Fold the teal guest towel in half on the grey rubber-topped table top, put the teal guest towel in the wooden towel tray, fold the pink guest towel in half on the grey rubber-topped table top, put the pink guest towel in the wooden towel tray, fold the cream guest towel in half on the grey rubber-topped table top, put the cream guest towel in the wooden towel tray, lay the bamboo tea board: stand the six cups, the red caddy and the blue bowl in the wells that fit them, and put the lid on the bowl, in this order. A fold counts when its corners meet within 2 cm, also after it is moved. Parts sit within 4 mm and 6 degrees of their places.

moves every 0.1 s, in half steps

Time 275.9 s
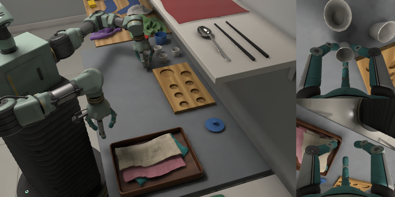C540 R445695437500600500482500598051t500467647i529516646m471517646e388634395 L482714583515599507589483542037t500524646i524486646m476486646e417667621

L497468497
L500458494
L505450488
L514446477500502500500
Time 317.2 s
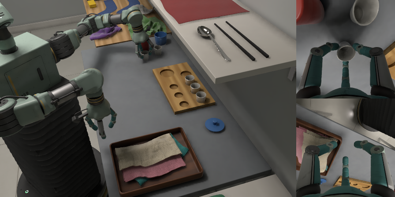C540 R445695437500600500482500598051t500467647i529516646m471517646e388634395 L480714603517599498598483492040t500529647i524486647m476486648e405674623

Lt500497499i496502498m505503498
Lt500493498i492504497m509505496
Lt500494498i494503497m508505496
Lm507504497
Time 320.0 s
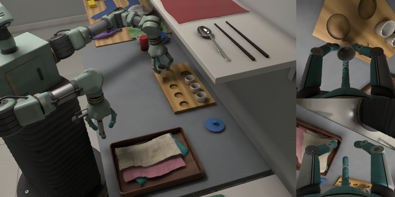C540 R445695437500600500482500598051t500467647i529516646m471517646e388634395 L505702545517599498597483482038t500528646i523487646m477487647e451656602

L545496391501506499500
L545494391e573462414
L543494392499506499500e569460409
L545494394e564466409
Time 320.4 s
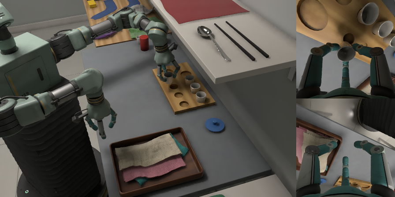C540 R445695437500600500482500598051t500467647i529516646m471517646e388634395 L512702528517599498596483480038t500528646i523487646m477487647e462651589

L545494394499506499500
L545496394
L543500398501506499500
L543502403
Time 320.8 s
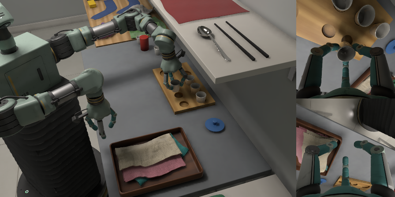C540 R445695437500600500482500598051t500467647i529516646m471517646e388634395 L520702511517599497596483477038t500528646i523487646m477487647e471647574

L539506415
L539508426499504499500
L531510441
L526510453
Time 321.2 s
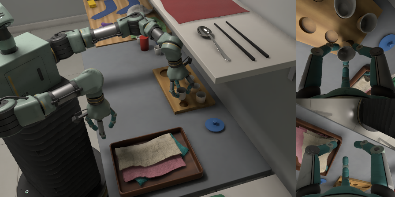C540 R445695437500600500482500598051t500467647i529516646m471517646e388634395 L526704500517599497595483475038t500528646i523487646m477487647e476646561

L518506466
L513504475
hold
hold
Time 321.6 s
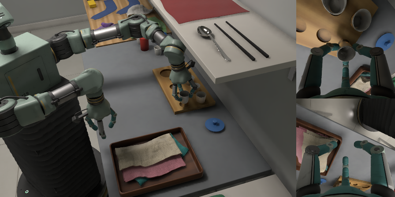C540 R445695437500600500482500598051t500467647i529516646m471517646e388634395 L528705496517598497595483475038t500528646i523487646m477487647e477646556

hold
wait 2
L497498497
L497502497499500501500
L497506497
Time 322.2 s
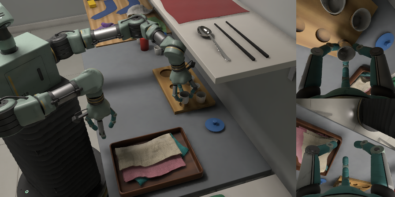C540 R445695437500600500482500598051t500467647i529516646m471517646e388634395 L528706495517598496595483475038t500528646i523487646m477487647e477647556

L499508499498502504500
L497510500
L497512500498500504500
L497512500
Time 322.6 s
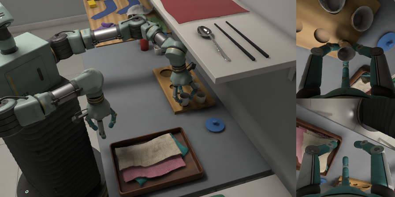C540 R445695437500600500482500598051t500467647i529516646m471517646e388634395 L528708495515599496596484475038t500528646i523487646m477487647e478648555

L497512500
L497512500
L497512500
L497512500
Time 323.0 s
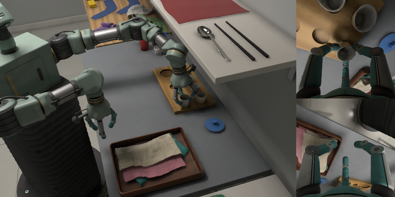C540 R445695437500600500482500598051t500467647i529516646m471517646e388634395 L528710495514599495596485475038t500528646i523487646m477487647e478649555

L497512500
L497510500
L497508500i494505497
hold
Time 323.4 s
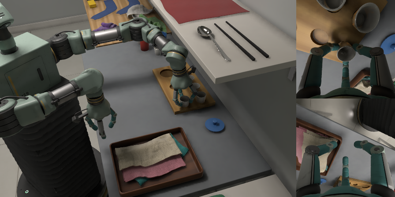C540 R445695437500600500482500598051t500467647i529516646m471517646e388634395 L528712495514599495596485475038t500528646i523487646m477487647e478650555

hold
Li493505498
L497498500t500497499i497502499m504502499
L497496500t500501500i500499500m499500500
Lt500502500i501499500m498499500
Lt500503500i502499500m497498500
Lt500504500i503498500m497498500
Lt500508500i508496500m492495500
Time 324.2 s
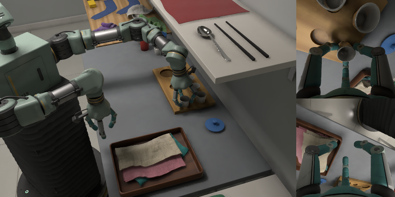C540 R445695437500600500482500598051t500467647i529516646m471517646e389634395 L528712495514599495596485475044t500531646i526486646m474485647e478650555

Lt500506500i507495500
hold
hold
Lt500501500
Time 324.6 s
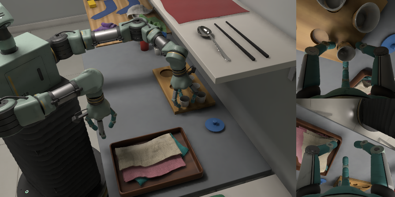C540 R445695437500600500482500598051t500467647i529516646m471517646e388634395 L528712495514599495596485475060t500538646i533481646m467481647e478650555

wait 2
L496490501
L496482501
L497472500
L497462500
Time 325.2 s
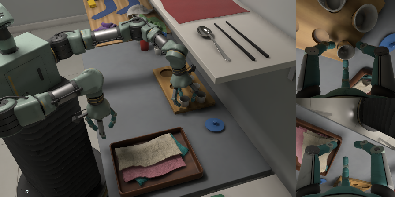C540 R445695437500600500482500598051t500467647i529516646m471517646e388634395 L528710495515599495596485475060t500538646i533481646m467481647e478649555

L496450501
L495442507
L490442522
L486450542
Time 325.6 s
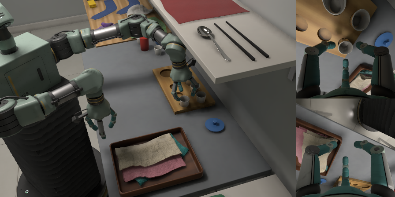C540 R445695437500600500482500598051t500467647i529516646m471517646e388634395 L528702497515599495596485475060t500538646i533481646m467481647e477646556

L479466570
L473482590
L469492607
L469496613
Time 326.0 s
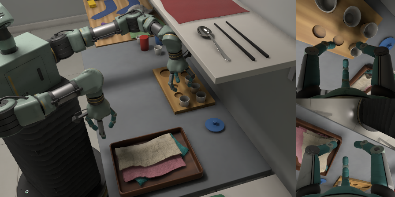C540 R445695437500600500482500598051t500467647i529516646m471517646e388634395 L525699510515599495596484475060t500538646i533481646m467481647e473645567

L467498614
L467498614
L465498614
L465498614
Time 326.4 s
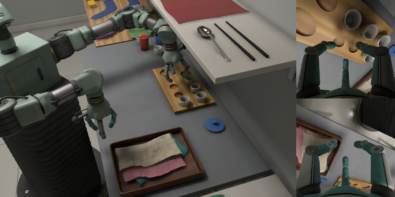C540 R445695437500600500482500598051t500467647i529516646m471517646e388634395 L520700528515599495596484475060t500538646i533481646m467481647e466648583

L466498616501500499500
L467498614
L467498614
L466498613
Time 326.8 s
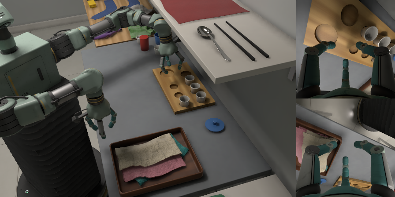C540 R445695437500600500482500598051t500467647i529516646m471517646e388634395 L516700546515599495596484475060t500538646i533481646m467481647e457653595

L467498614500500500500
L466498616
L466498616e438540547
L466498616
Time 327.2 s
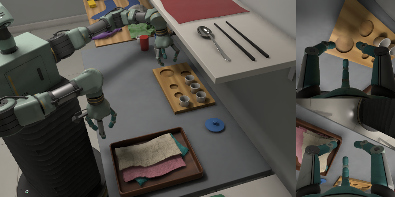C540 R445695437500600500482500598051t500467647i529516646m471517646e388634395 L511700565515599495596484475060t500538646i533481646m467481647e447658605

L467498614501500499500
L467500614
L467498614
L467498614
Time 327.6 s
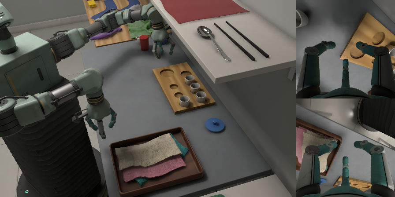C540 R445695437500600500482500598051t500467647i529516646m471517646e388634395 L507700582516599495595483475060t500538646i533481646m467481647e437664612

L466498613
L466500613e453516523
L468504609e456514520
L471508603499500499500
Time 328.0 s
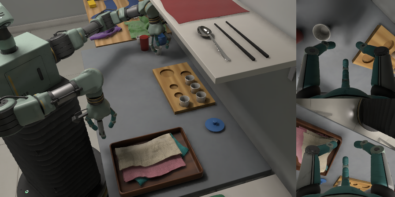C540 R445695437500600500482500598051t500467647i529516646m471517646e388634394 L503701600516599495595483475060t500538646i533481646m467481647e429666616

L476510591
L478512578
L482512564e477494510
L486510550e483490507
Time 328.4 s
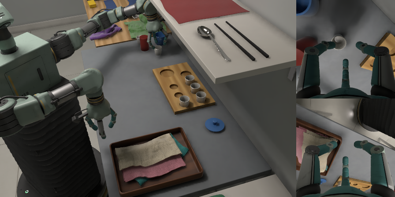C540 R445695437500600500482500598051t500467647i529516646m471517646e388634395 L500703612516599495595483475060t500538646i533481646m467481647e424667618

L488508538
L491504526
L492502515
hold
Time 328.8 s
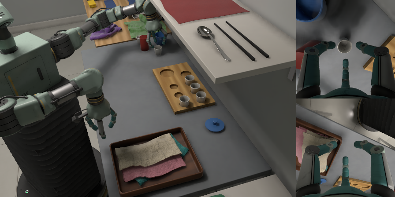C540 R445695437500600500482500598051t500467647i529516646m471517646e388634394 L499705616516599495595483475060t500538646i533481646m467481647e422665619

hold
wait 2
L499500499
L500506500
L501514499
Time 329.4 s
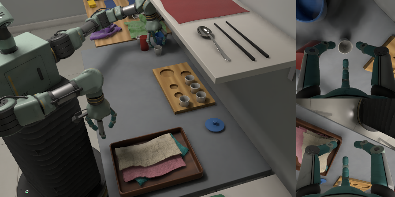C540 R445695437500600500482500598051t500467647i529516646m471517646e388634394 L499705617516599495595483475060t500538646i533481646m467481647e421666619

L501520499
L500524497
L499526499
L497526497
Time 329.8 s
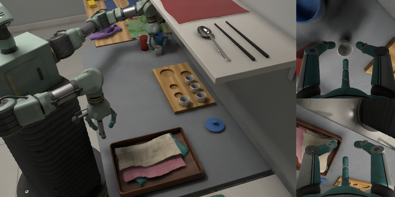C540 R445695437500600500482500598051t500467647i529516646m471517646e388634394 L500709616516599495595483475060t500538646i533481646m467481647e421667619

L499526499
L497522500
L497516500
hold
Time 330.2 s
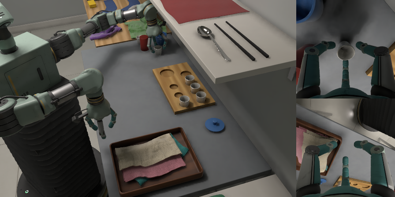C540 R445695437500600500482500598051t500467647i529516646m471517646e388634394 L500713616516599495595483475060t500538646i533481646m467481647e421669619

L497502500
hold
L497498500
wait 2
Lt500496500i496502500m505503500
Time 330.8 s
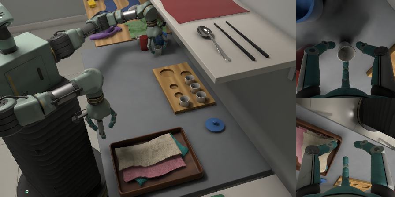C540 R445695437500600500482500598051t500467647i529516646m471517646e388634394 L500714616516599495595483475060t500538646i533481646m467481647e421669619

hold
Lt500496500
Lt500496500i496502500m505503500
Lt500496500i496502500m505502500
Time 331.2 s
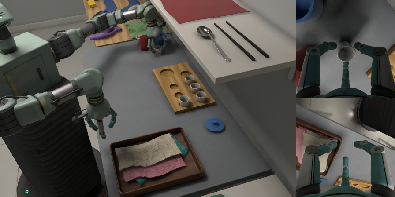C540 R445695437500600500482500598051t500467647i529516646m471517646e388634394 L500714616516599495595483475050t500533646i529483646m472484647e421669619

Lt500496500i496502500m505502500
Lt500496500i496502500m505503500
Lt500496500i497502500m504503500
Lt500501500i497502500m500501500
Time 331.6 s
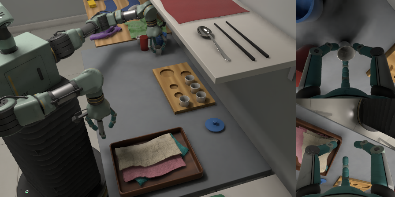C540 R445695437500600500482500598051t500467647i529516646m471517646e388634394 L500714616516599495595483475041t500529647i524486647m477486647e421669619

Lt500499500i500501500m502501499
Lt500496499i496503499m506504498
Lt500492498i493504497m510506496
Li492504497
hold
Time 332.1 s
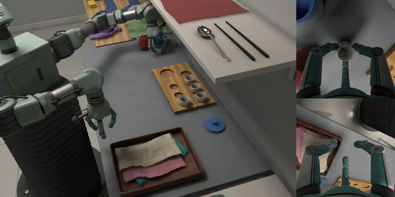C540 R445695437500600500482500598051t500467647i529516646m471517646e388634394 L500714616516599495595483475039t500529647i524486646m478487647e421669619

Lt500496499i495502499m505504498
hold
hold
L497490500i495503498
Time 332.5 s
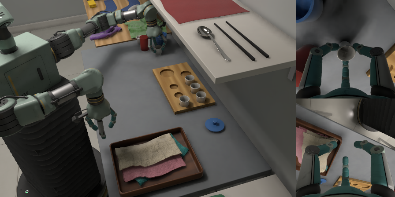C540 R445695437500600500482500598051t500467647i529516646m471517646e388634394 L500714616516599495595483475039t500529647i524486647m477487647e421669619

L497480500e509498498
L497468500e509494498
L499456499
L499448490
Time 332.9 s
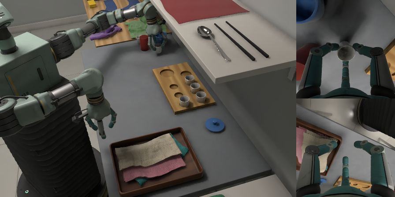C540 R445695437500600500482500598051t500467647i529516646m471517646e388634395 L500710616516599495595483475039t500529647i524486646m477487647e421668619

L503444476
L509454452
L513466427
L519480406
